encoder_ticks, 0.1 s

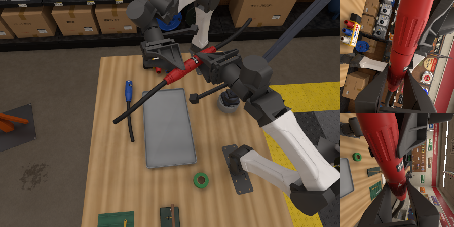R joints 36 2 83 35 30 59, 260 52 1216, -16 96 -25, -12 23 97, 34. L joints 69 -45 123 20 86 -89, 197 24 1217, 28 -95 -13, 7 -12 99, 34. Camera 378 457 1700, -10 -47 -87, -98 19 1
2459,2076,2990,2442,2389,2720,34,2837,1539,3446,2270,3023,1040,34

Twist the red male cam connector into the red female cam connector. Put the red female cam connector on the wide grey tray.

2469,2099,2928,2548,2420,2647,24,2848,1583,3363,2391,3035,1053,24
